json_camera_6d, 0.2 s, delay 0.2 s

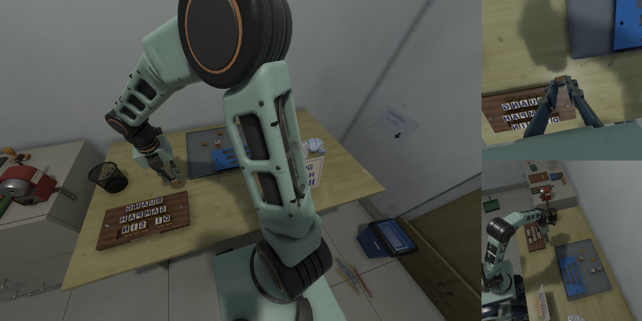R -259 66 613, 5 60 80, 92 -33 19, 21. Base. Camera 603, 0 -65 -76
{"arm": {"position": [-0.259, 0.066, 0.613], "rotation": [-0.378, -0.726, 0.575, 0.924, -0.331, 0.191], "gripper": 0.021}, "base": [0.000, 0.000, 0.000]}

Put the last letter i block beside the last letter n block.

{"arm": {"position": [-0.331, 0.132, 0.557], "rotation": [-0.882, -0.346, 0.320, 0.468, -0.725, 0.506], "gripper": 0.000}, "base": [0.000, 0.000, 0.000]}
